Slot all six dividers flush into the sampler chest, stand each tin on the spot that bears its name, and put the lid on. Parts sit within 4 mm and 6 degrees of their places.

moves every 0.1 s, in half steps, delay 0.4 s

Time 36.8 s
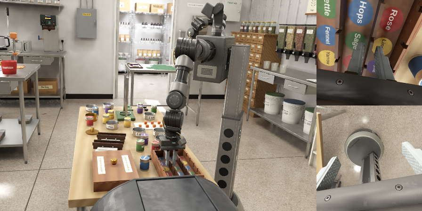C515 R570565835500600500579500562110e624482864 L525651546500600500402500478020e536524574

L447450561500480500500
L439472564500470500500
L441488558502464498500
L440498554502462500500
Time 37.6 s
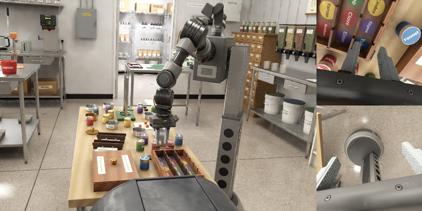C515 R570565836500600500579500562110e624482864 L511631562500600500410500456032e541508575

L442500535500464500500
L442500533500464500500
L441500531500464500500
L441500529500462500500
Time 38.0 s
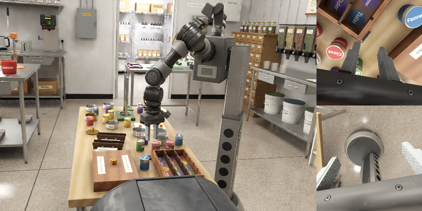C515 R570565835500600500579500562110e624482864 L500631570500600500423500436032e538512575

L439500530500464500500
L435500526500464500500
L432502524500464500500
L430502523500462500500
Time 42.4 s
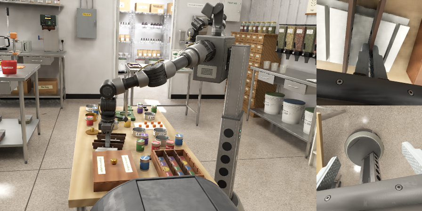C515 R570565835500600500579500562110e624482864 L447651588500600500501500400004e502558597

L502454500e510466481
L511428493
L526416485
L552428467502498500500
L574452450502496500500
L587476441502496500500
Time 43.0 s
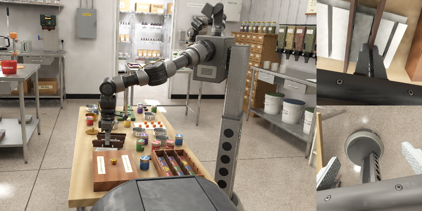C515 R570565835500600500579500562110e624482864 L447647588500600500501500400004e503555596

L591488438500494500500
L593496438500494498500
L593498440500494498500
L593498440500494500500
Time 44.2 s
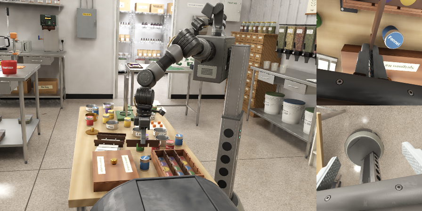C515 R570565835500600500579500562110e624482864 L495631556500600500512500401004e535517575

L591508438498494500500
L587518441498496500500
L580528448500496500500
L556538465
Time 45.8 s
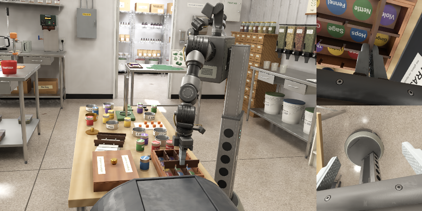C515 R570565835500600500579500562110e624482864 L535640529500600500521500402004e547521571

L500508500
L500510500
L500510500
L502510500
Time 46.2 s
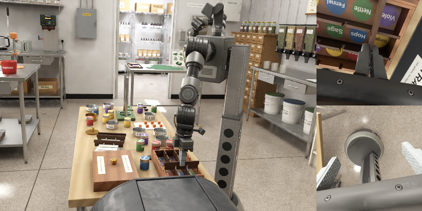C515 R570565835500600500579500562110e624482864 L536642529500600500522500403004e546523571

L502512500
L500512500
L500510500
L500508498
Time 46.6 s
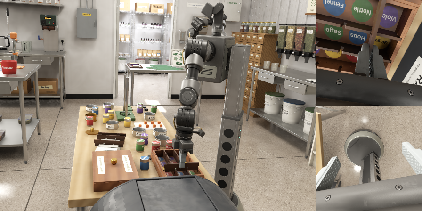C515 R570565835500600500579500562110e624482864 L535644529500600500522500403004e546525571

L500504500
L498502502
L499502504
L499504504
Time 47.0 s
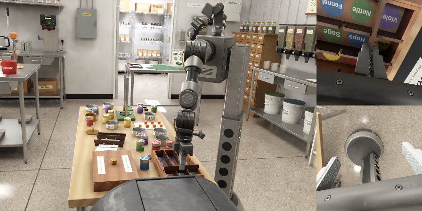C515 R570565835500600500579500562110e624482864 L536646529500600500522500403004e545527571

hold
L500504500
L497504492498500500500e518508496
L497508492e551518490
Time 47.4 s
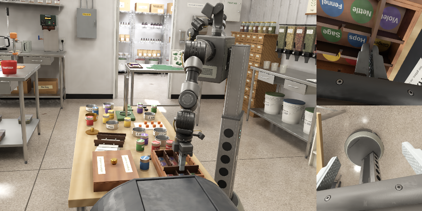C515 R570565835500600500579500562110e624482864 L536647529500600500522500403004e545527571

L500512498e567530488
L502516502e560538493
L502516504e544538495
L500514502e526532499
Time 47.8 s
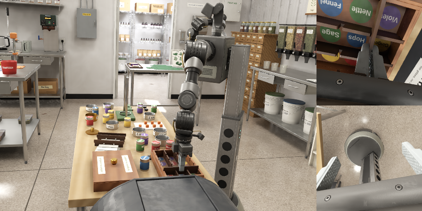C515 R570565836500600500579500562110e624482864 L535648528500600499522499402004e549529570

L502510502502500498500e512524502
hold
hold
hold
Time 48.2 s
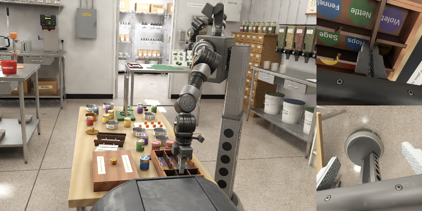C515 R570565835500600500579500562110e624482864 L535650528500600499522499403004e558535569

hold
L500500500500500500500
hold
hold
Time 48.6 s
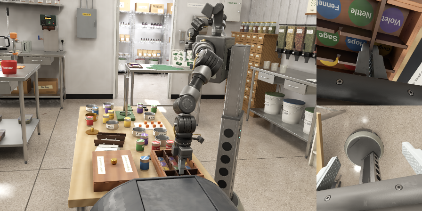C515 R570565836500600500579500562110e624482864 L535651529500600500522500402004e560538569

hold
L500500500500500500516
hold
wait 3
L500486500
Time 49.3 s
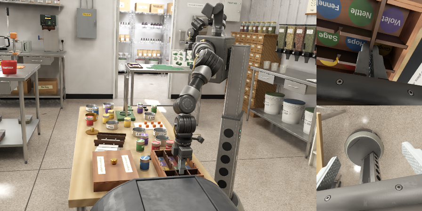C515 R570565835500600500579500562110e624482864 L535651529500600500522500403004e560537569

L502466502500500500512
L495440507
L480418517
L458418533
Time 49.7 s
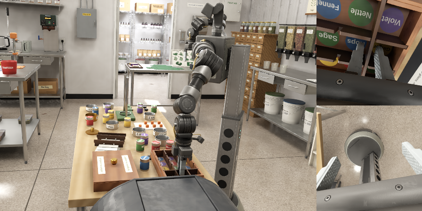C515 R570565835500600500579500562110e624482864 L535651529500600500522500402020e560537569

L432440553502502500500
L415468565502504500500
L406486572500506500500
L406496572500508500500
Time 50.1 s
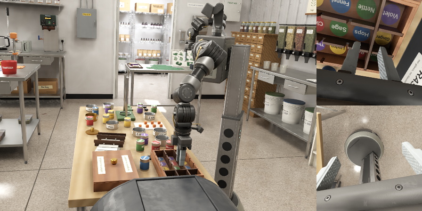C515 R570565835500600500579500562110e624482863 L533637531500600499522499403032e563528569

L406500572500508500500
L406500572500508500500
L408500572500508500500
L406500574502508500500
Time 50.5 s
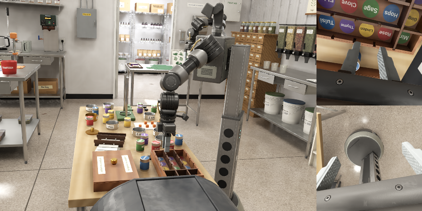C515 R570565835500600500579500562110e624482864 L516631544500600499519499402032e559522570

L408502572502508500500
L410502570500508500500
L408500572500508500500
L406498572500508500500
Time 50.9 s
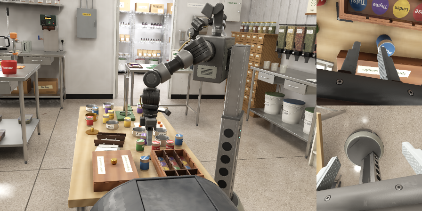C515 R570565835500600500579500562110e624482864 L497631559500600499513499401032e547525571

L406500572500508500500
L410502572500506500500
L410506572500506500500
L412516567500506500500
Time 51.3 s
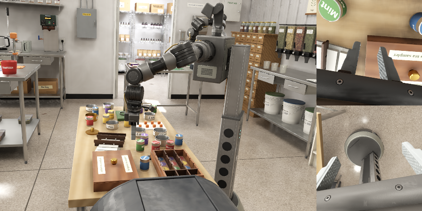C515 R570565835500600500579500562110e624482864 L478631574500600500508500400032e533530575

L415532565e417530561
L437544548498502500500
L463546527
L487536510
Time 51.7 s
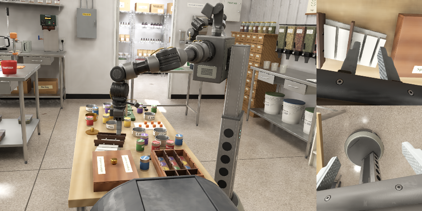C515 R570565835500600500579500562110e624482864 L456633590500600500502500400032e512540586

L498516502
hold
hold
L500500500
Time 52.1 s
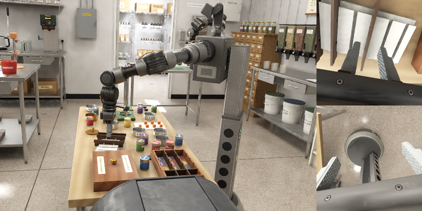C515 R570565836500600500579500562110e624482863 L447641597501600500501500400032e502544593

hold
L500504500
L500508500
L500510500
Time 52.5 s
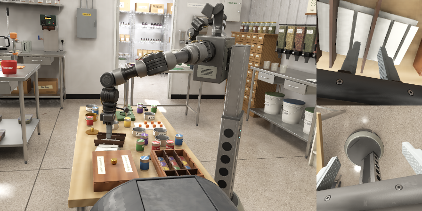C515 R570565835500600500579500562110e624482863 L447642597500600500501500400032e501545594

L500510500
L500512500
L500512500
L500510500
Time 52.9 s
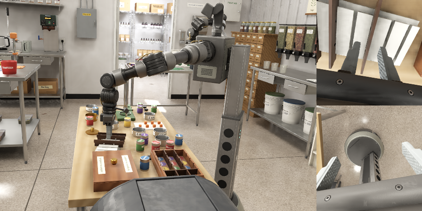C515 R570565835500600500579500562110e624482863 L447643597500600500501500400032e501545594

L500510500
L500510500
L500510500
L502510500
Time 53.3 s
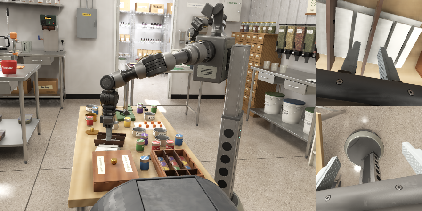C515 R570565835500600500579500562110e624482863 L447646597500600500501500400032e500547595

L502510500
L500510500
L498510500
L500512500
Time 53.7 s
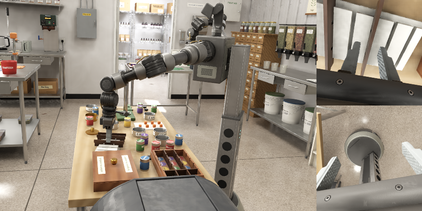C515 R570565835500600500579500562110e624482863 L447648597500600500501499400032e500548596

L500510500
L500506500
hold
hold
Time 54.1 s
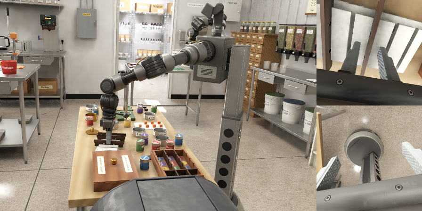C515 R570565835500600500579500562110e624482863 L447650597500600500501500400032e500549597

L500498500500500500468
hold
hold
hold
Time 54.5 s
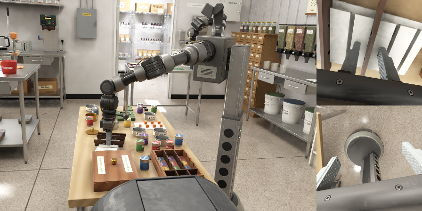C515 R570565835500600500579500562110e624482863 L447651597500600500501500400032e499550597

hold
hold
hold
hold
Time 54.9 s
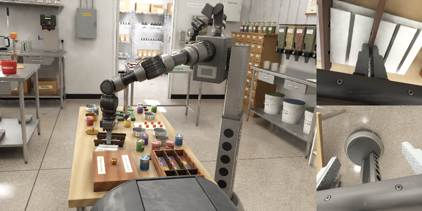C515 R570565835500600500579500562110e624482863 L447651597500600500501500400004e499550597

L502480500
L502456500
L509430495
L521418487
L547430470
L571450455502498500500
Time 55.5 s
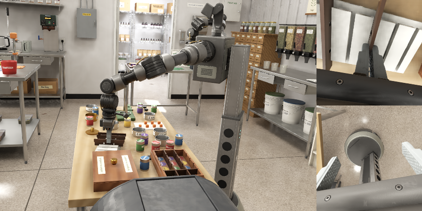C515 R570565835500600500579500562110e624482863 L447648597500600499501499400004e500549596

L586474443502496500500
L591488440500494500500
L590496443500494500500
L590498443500494500500
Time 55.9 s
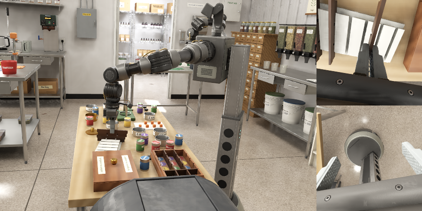C515 R570565836500600500579500562110e624482863 L456633592500600500502500400004e511540586

L591500440500492500500
L591500440502492500500e577472472
L589500441502492500500e574478479
L589500441500492500500
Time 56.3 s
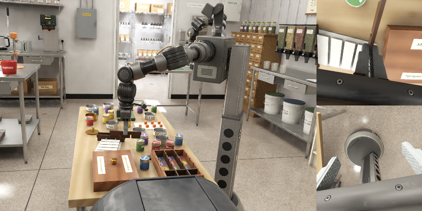C515 R570565835500600500579500562110e624482863 L472631581500600500506500400004e524534578

L591500440500492498500
L590498443500494500500
L591498440500494500500
L590500443500494500500e564484494
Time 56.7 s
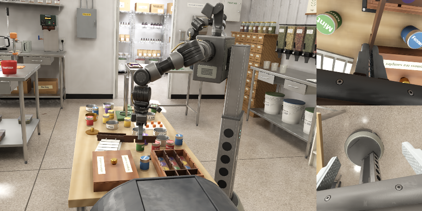C515 R570565835500600500579500562110e624482864 L493631567500600500512500401004e544527572

L589502441500492500500
L588508443500494500500
L586518443498496500500
L573528453500496500500
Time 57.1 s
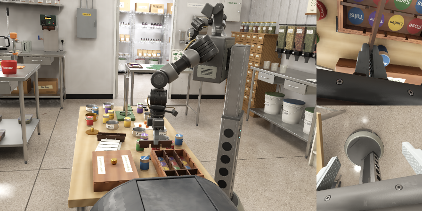C515 R570565836500600500579500562110e624482864 L510631556500600500516500401004e554523570

L550536466
L528538482
L509524493
hold
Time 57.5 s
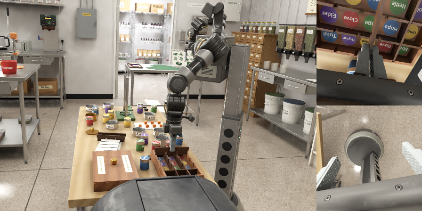C515 R570565835500600500579500562110e624482864 L529635544500600500520500402004e566522570

hold
hold
hold
L500502500
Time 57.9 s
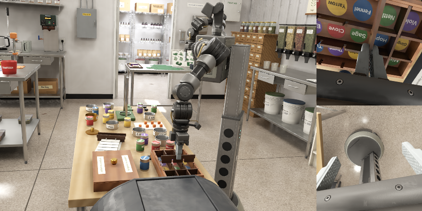C515 R570565835500600500579500562110e624482864 L532640541500600500521500402004e566525569

L500504500500498500500
L500506500500496500500
L502508500
L500508500
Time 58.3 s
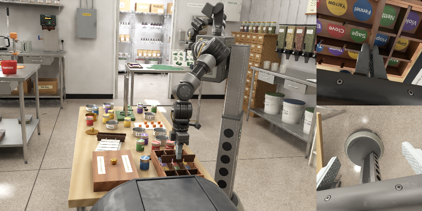C515 R570565835500600500579500562110e624482864 L533640541500600500521500402004e566525569

L498508500
L500508500
L500510500
L500510500
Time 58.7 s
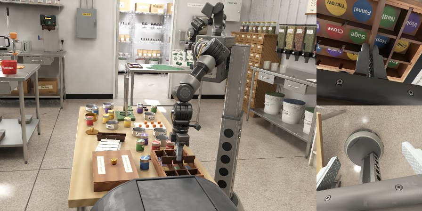C515 R570565835500600500579500562110e624482864 L533641541500600500523500403004e566526569

L500510500
L502510498
L500512498
L500510500
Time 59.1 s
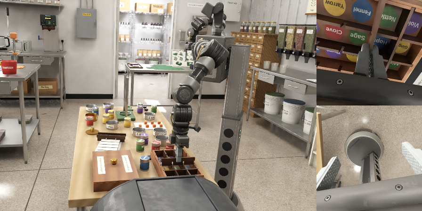C515 R570565835500600500579500562110e624482864 L533644541500600500522500403004e564527569

L500508500
L500504502
L500502504
L500502504
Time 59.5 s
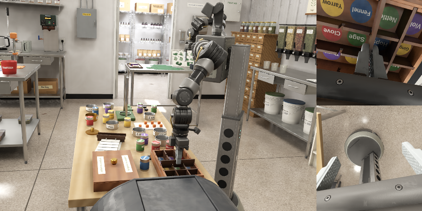C515 R570565835500600500579500562110e624482864 L533646541500600500522500403004e564529569

L500502504
L500502502
L500502500
L500506498
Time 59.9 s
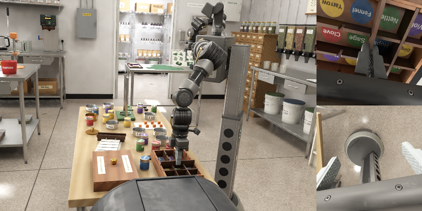C515 R570565835500600500579500562110e624482864 L533647541500600500522500403004e563529569

L500510498
L500514500
L500514500
L500512500
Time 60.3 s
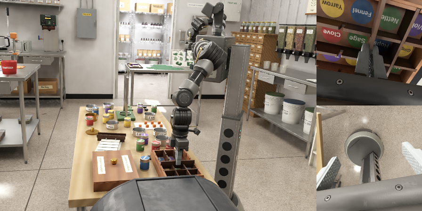C515 R570565835500600500579500562110e624482864 L533647541500600500522500403004e563529569

L500510500
L500508500
L500506500
hold
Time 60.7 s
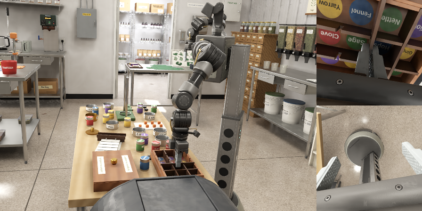C515 R570565835500600500579500562110e624482864 L533650541500600500522500403004e562531569

hold
Re503484490 L500500498
hold
hold
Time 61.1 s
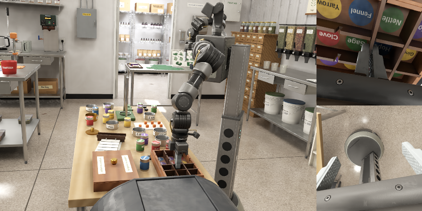C515 R570565836500600500579500562110e624482864 L532651541500600500522500403004e562533569

hold
hold
L500500502500500500516
hold
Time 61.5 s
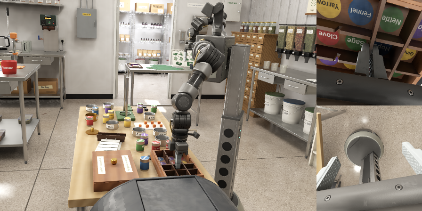C515 R570565835500600500579500562110e624480862 L532651541500600500522500403004e562532569

hold
hold
hold
L500500500
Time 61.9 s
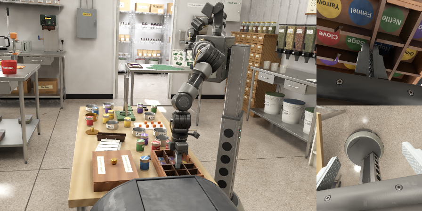C515 R570565836500600500579500562110e624480862 L532651541500600500522500403004e562533569

L500498500
L502480500
L500458502500500500512
L493434509
L480420519
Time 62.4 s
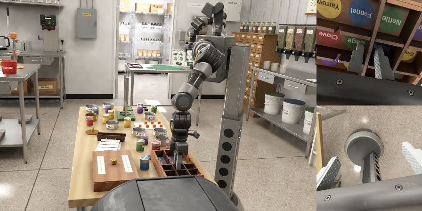C515 R570565835500600500579500562110e624480862 L532651541500600500522500403020e562532569

L458428537
L436450556500502500500
L420472566500506500500
L416488569500506500500
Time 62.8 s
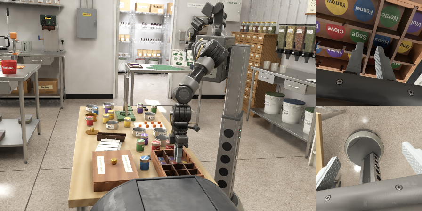C515 R570565835500600500579500562110e624480862 L531641542500600500522500403029e564527569

L416496571500506500500
L418500573500506500500
L418500573500508500500e442524503
L418500573500508500500e440530505
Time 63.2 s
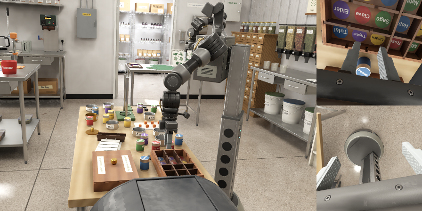C515 R570565836500600500579500562110e624480862 L518631553500600500520500402032e563520570

L416500571500508500500
L418502571500508500500
L418500573502506500500
L418500571500506500500
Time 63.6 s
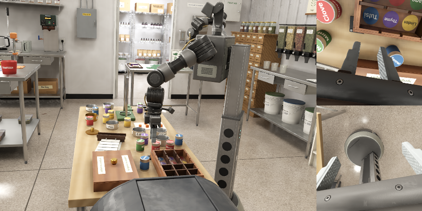C515 R570565835500600500579500562110e624480863 L501631568500600500515500401032e552523570

L418500571500508500500
L418500571500508500500
L418500571500506500500
L418500573500506500500
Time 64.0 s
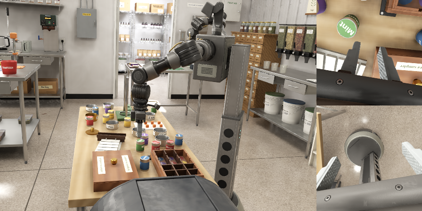C515 R570565835500600500579500562110e624479863 L484631583500600500511500401032e537528573

L418504571500506500500
L420510568500506500500
L426526566
L438540556500504500500
